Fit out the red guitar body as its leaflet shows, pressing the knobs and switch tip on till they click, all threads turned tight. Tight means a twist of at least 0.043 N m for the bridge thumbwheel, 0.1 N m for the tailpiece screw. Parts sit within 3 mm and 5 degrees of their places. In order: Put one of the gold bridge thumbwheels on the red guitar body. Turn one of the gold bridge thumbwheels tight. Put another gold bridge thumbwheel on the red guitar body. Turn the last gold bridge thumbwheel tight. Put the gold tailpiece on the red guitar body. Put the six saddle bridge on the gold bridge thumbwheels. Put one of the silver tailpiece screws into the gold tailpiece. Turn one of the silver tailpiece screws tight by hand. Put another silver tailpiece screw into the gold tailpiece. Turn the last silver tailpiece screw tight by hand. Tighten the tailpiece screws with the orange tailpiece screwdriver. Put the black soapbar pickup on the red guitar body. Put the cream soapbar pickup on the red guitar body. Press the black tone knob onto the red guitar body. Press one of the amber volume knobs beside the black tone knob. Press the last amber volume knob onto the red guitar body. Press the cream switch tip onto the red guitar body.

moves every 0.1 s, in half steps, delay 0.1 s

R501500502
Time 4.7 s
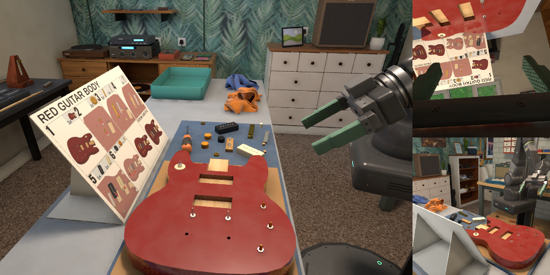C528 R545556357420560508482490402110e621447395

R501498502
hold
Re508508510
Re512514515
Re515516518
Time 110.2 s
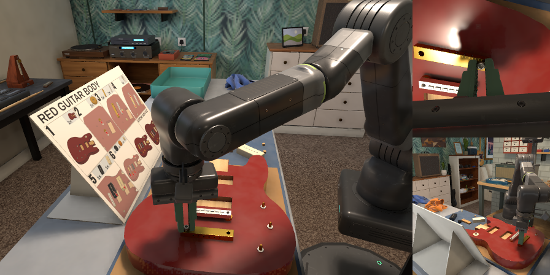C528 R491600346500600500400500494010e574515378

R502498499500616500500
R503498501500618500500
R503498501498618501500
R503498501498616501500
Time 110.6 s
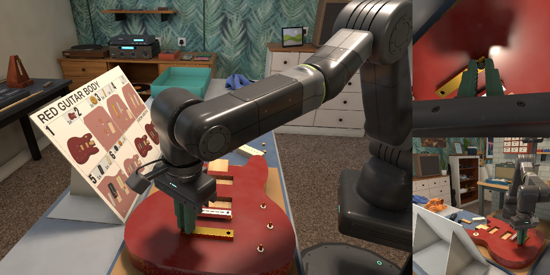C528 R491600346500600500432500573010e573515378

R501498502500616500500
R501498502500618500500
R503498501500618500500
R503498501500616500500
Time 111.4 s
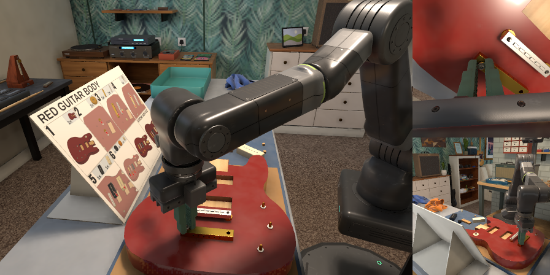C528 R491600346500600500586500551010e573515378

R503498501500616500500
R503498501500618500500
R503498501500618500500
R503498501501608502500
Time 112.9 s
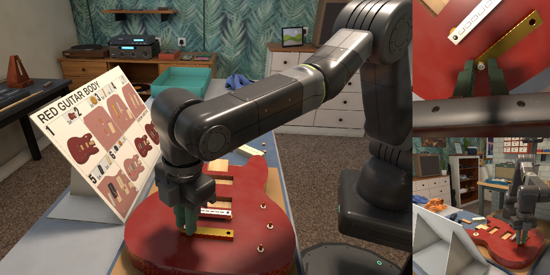C528 R491600346500600500572500430018e573515378

R503498501500426500500
R503498501500394500500
R503498501500384500500
R503498501500382500500
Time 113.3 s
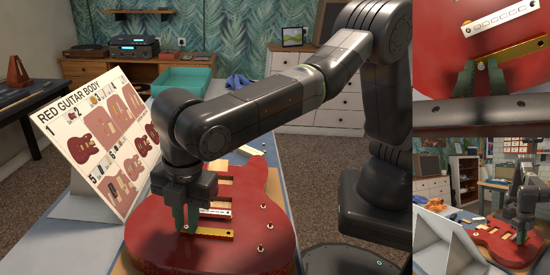C528 R491600346500600500596500471018e573515378

R500496500500382500500
R500496500500384500500
R503498501500384500500
R503500501500382500500
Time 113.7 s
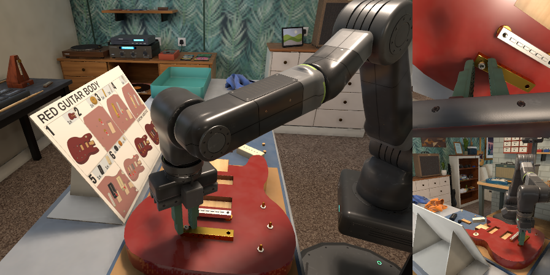C528 R490600345500600501583500556018e573515378

R503498501500382500500
R503498501500382500500
R503498501500382500500
R503498501500384500500
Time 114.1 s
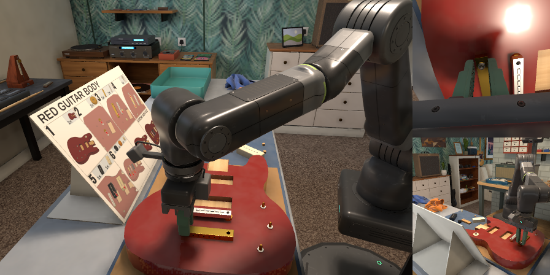C528 R491600346500600500507500600018e574515378

R503498501500384500500
R503498501500382500500
R503498501500382500500
R503498501500382500500
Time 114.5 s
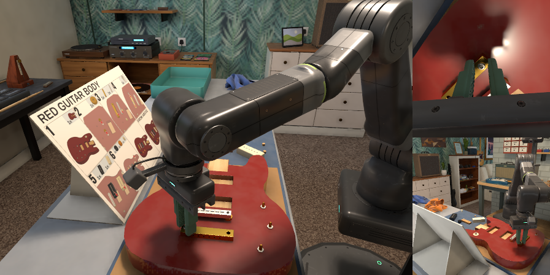C528 R491600346500600500427500568018e574515378

R503498501500382500500
R501498502500384500500
R501498502501384502500
R503498501501382502500
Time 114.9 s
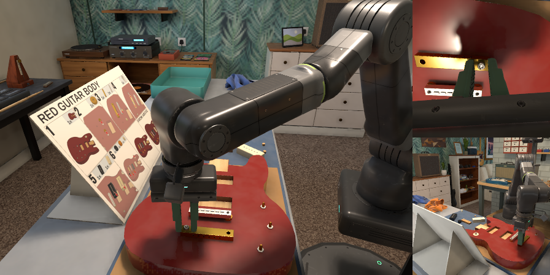C528 R491600346500600500401500486018e573515378

R504498499500382500500
R502498499500382500500
R503498501500384500500
R503498501500410500482
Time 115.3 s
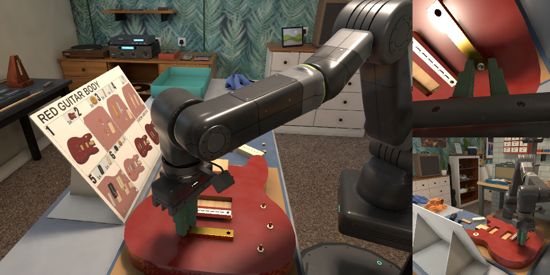C528 R491600345500600500449500414018e573515378

R503498501500456500500
hold
hold
hold
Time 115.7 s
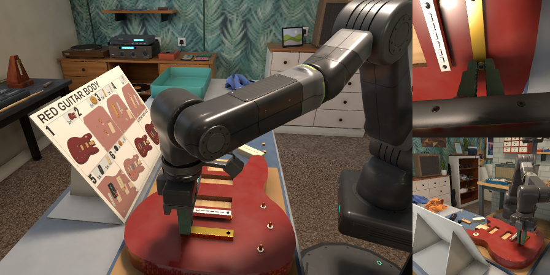C528 R491600346500600500488500401010e573515378

hold
R503498501500526500500
R503498501500574500500
R503498501501606502500
R503498501501616502500
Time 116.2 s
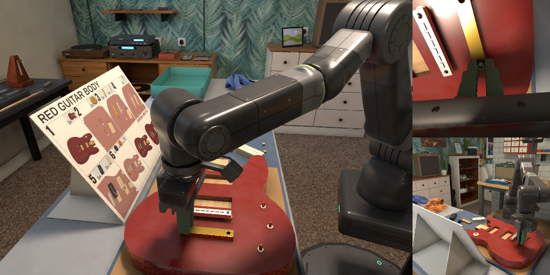C528 R491600346500600500463500407010e573515378

R503498501500618500500
R503498501498618501500
R503498501500618500500
R503496501500618500500
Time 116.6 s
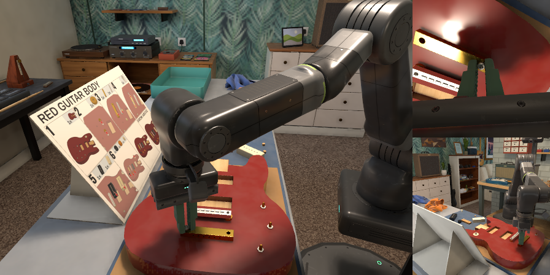C528 R491600346500600500404500471010e574515378

R503496501500616500500
R503496501500616500500
R503496501500618500500
R503496501500618500500
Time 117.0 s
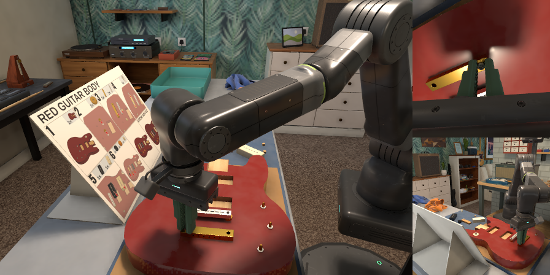C528 R491600346500600500417500556010e573515378

R503496501500618500500
R503496501500618500500
R503496501501616502500
R503496501501616502500
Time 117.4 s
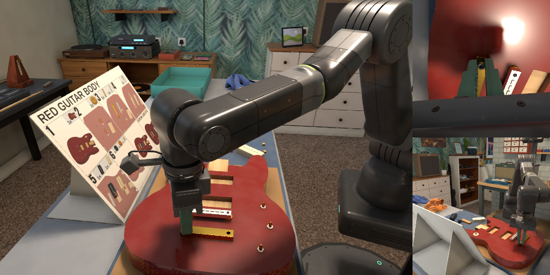C528 R491600346500600500492500600010e573515378

R503496501498618501500
R503496501498618501500
R503496501500618500500
R503496501500618500500
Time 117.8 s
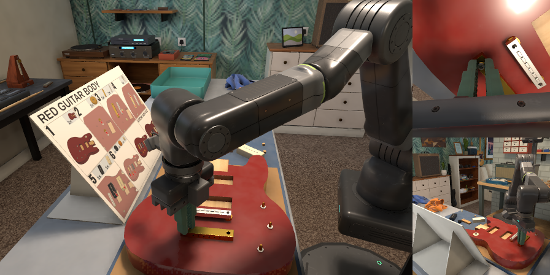C528 R491600346500600500572500569010e574515378

R503496501500618500500
R503496501500616500500
R503496501501616502500
R503496501501618502500
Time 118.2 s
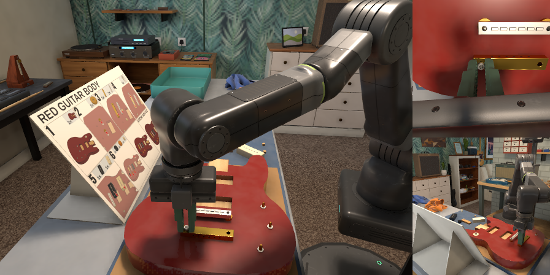C528 R491600346500600500599500487010e573515378

R503496501500592500500
R503496501500544500500
hold
hold
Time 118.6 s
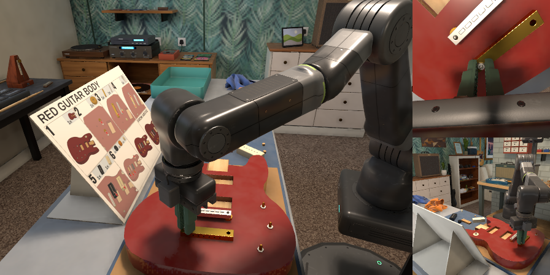C528 R491600346500600500572500430010e574515378

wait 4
R503494501
hold
hold
R503494501500500500510
R503494501500500500508
hold
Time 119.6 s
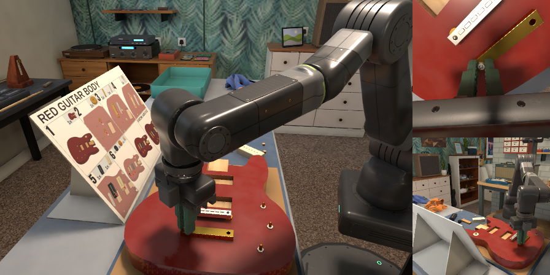C528 R491600346500600500572500430010e574515378

hold
R503500501500474500500
R503500501500426500500
R503500501500394500500
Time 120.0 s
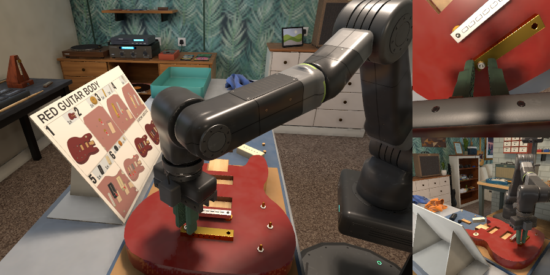C528 R491600346500600500582500442018e574515378

R503498501500384500500
R503498501500382500500
R503498501500382500500
R502498499500382500500
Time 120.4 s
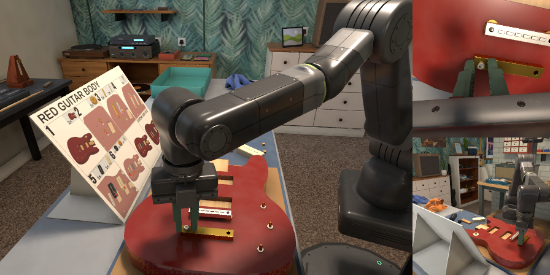C528 R491600346500600500597500526018e574515378

R502498499500382500500
R503498501500384500500
R503498501500384500500
R503498501500382500500
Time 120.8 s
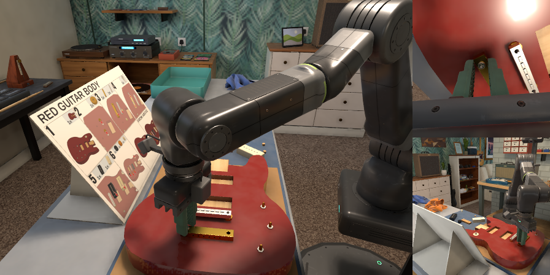C528 R491600346500600500540500591018e574515378

R503498501500382500500
R501498502500382500500
R501498502500382500500
R503498501500384500500
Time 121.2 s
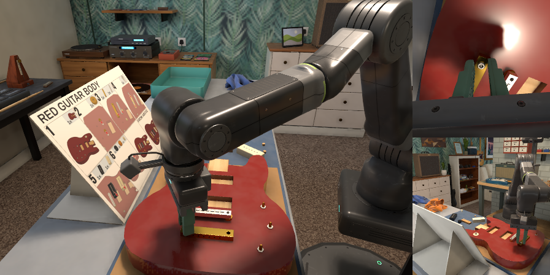C528 R491600346500600500453500588018e574515378

R503498501500384500500
R503498501500382500500
R503498501501382502500
R503498501501382502500
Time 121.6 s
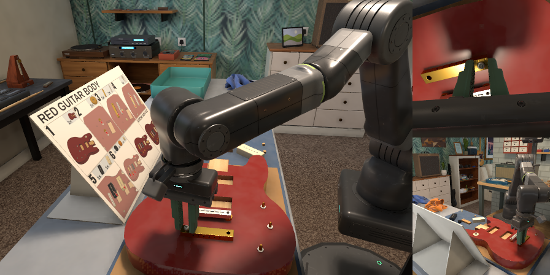C528 R491600346500600500402500519018e573515378

R503498501500382500500
R503498501500384500500
R503498501500384500500
R502498499500382500500
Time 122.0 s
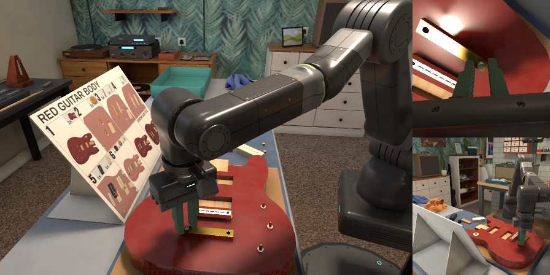C528 R491600346500600500423500436018e574515378

R502498499500382500500
R503498501500410500482
R503498501501456502500
hold
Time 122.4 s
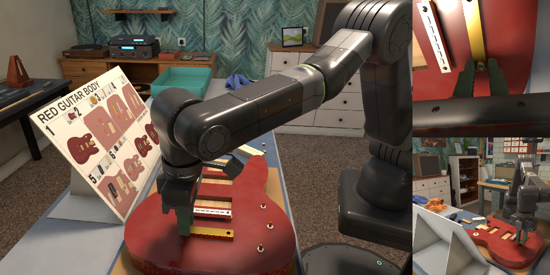C528 R491600346500600500486500401018e573515378

hold
hold
hold
hold
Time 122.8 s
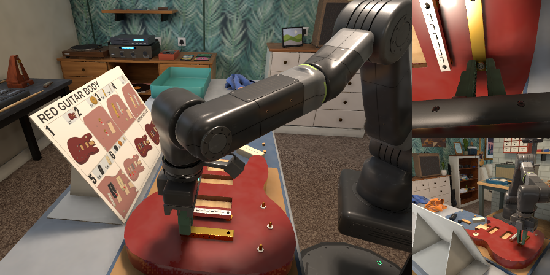C528 R491600346500600501488501401010e574515378

hold
R503498501498528501500
R503498501498574501500
R503498501500606500500
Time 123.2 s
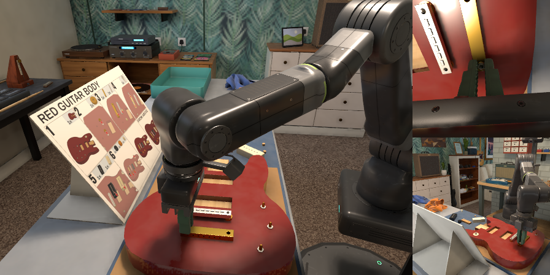C528 R491600346499600500472500404009e574515378

R503498501500616500500
R503498501500618500500
R503498501500618500500
R503498501500616500500
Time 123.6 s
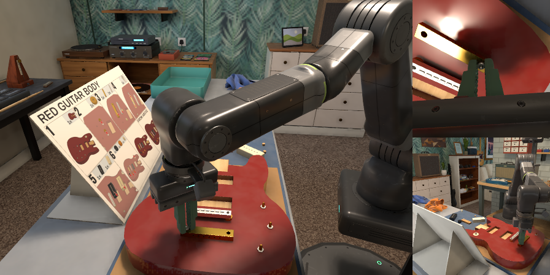C528 R491600346500600500408500460009e574515378

R503498501500616500500
R503498501500618500500
R503498501498618501500
R503498501498618501500
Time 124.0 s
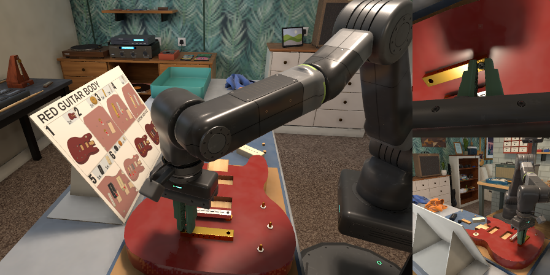C528 R491600346500600500411500546009e574515378

R503498501500618500500
R503498501500616500500
R503498501500616500500
R503498501500618500500
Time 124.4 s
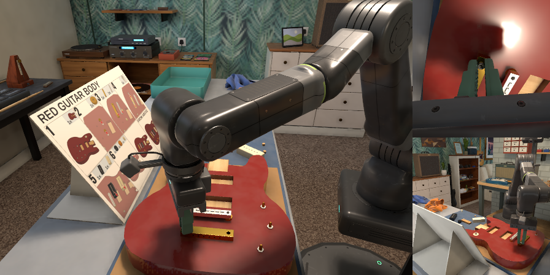C528 R491600346500600500480500598009e574515378

R503498501500618500500
R503498501500618500500
R503496501500618500500
R503496501500616500500
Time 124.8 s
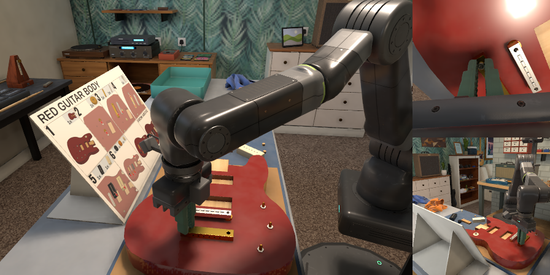C528 R491600346500600500564500576009e573515378

R503496501501616502500
R503496501501618502500
R503496501499618503500
R503496501498618501500
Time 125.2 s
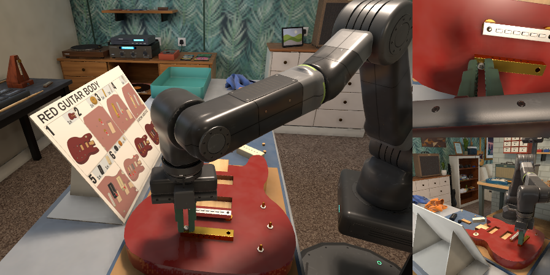C528 R491600346500600501600500498009e573515378

R503496501500618500500
R503496501500590500500
R503496501501542502500
hold
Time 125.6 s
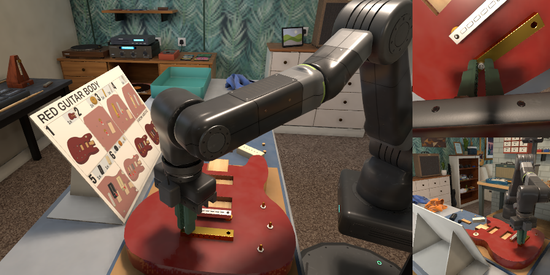C528 R491600346500600500573500431009e573515378

R503496501500502500500
hold
hold
R503496501500500500510
R503496501500500500509
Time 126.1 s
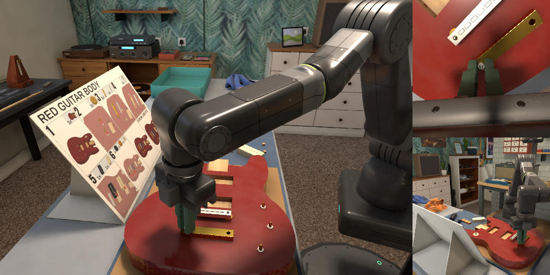C528 R491600346500600500571500430009e574515378

hold
hold
R502500499500472500500
R502500499500424500500
